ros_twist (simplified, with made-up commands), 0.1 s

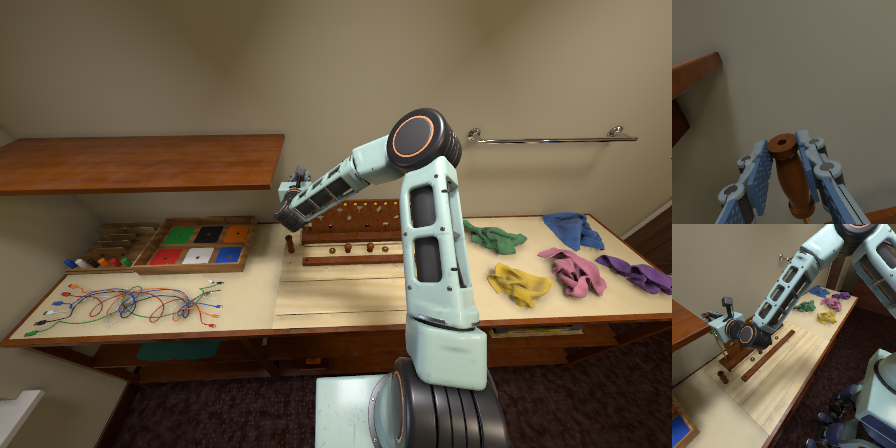R 704 228 365, 98 0 -21, -1 -100 -1, 28. Base. Camera 2 131 814, 71 -3 -70, -4 -100 0

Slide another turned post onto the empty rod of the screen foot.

twist: {linear: {x: 0.008, y: 0.002, z: -0.028}, angular: {x: 0.00, y: 0.00, z: 0.00}}
gripper: {position: 0.020}
cmd_vel: {linear: {x: 0.000, y: 0.000}, angular: {z: 0.00}}
